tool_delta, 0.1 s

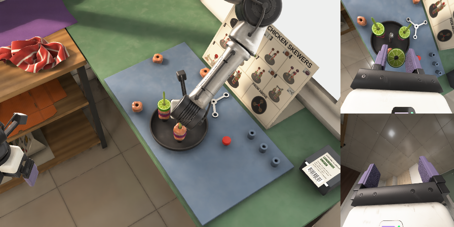R -372 823 371, 0 100 0, 99 0 -13, 94. L 51 988 676, 1 77 64, 100 0 -2, 44. Base. Camera 1219, 0 84 55, 100 0 0

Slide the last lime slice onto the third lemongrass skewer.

R500500500 L501484502504500495495
